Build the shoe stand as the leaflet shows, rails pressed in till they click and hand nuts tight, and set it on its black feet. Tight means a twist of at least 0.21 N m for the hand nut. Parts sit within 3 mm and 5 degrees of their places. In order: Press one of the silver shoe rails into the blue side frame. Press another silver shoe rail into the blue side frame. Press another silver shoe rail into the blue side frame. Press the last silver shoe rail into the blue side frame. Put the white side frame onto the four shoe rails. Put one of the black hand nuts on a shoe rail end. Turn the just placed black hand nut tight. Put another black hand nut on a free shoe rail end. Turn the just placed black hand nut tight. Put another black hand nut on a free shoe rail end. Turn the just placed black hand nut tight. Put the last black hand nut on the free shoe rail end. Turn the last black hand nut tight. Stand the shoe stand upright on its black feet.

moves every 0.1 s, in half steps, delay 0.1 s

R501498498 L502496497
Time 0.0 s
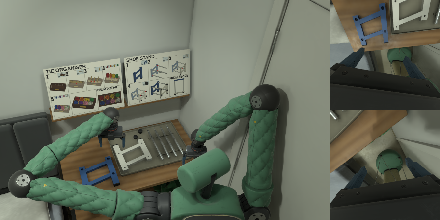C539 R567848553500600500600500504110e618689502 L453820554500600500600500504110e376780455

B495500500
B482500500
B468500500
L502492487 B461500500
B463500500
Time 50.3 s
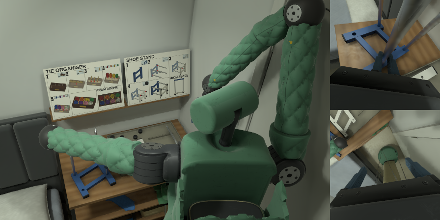C539 R568751535500600500600500504110e619591484 L440870561424564510513500599015e396760504

hold
L502496497
hold
hold
hold
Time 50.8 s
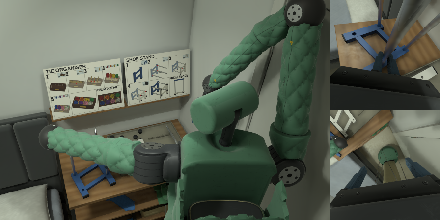C539 R568751535500600500600500504110e619591484 L440870561424564510513500599015e396760504

L501496498500500500523
hold
hold
hold
L504496498
L505496496
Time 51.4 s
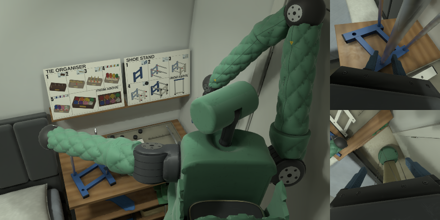C539 R568751535500600500600500504110e619591484 L440870561424564510513500599038e396760504

L510494497
L522486494
L538480493500502497500
L554482501489504492500
L570486513475504484500e524502538
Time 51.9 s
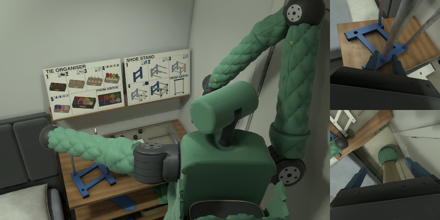C539 R568751535500600500600500504110e619591484 L446868560425565510514501599038e397760506

L587496530468506473500e532498551
L596506545462508467500
L602510554463510462500
L603512559464512461500e549518554
L605514563466516459500e556518559
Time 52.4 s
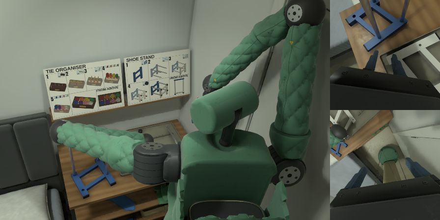C539 R568751535500600500600500504110e619591484 L471869571446584491526527593038e408763520

L604512565468516459500e561520558
L604512565473518460500e565526553
L605512566474520458500e570532553
L604512568476520459500e578536553
L603510572477520460500e586538552
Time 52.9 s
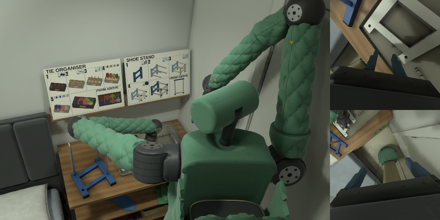C539 R568751535500600500600500504110e618591483 L499874590478593471554537576038e426769535

L602510571479522462500e594540551
L605510571480522460500e604544551
L600510570482522461500e612546547
L599508569484522461500e622542547
L597506567486522462500e632536544
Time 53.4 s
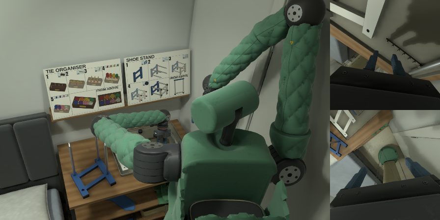C539 R568751535500600500600500504110e618591483 L527877610504589454579525556038e452779547

L591506563486520465500e643534539
L579506554488516466500e642528534
L565506543492514471500
L546508529496510479500
L529510514498506486500
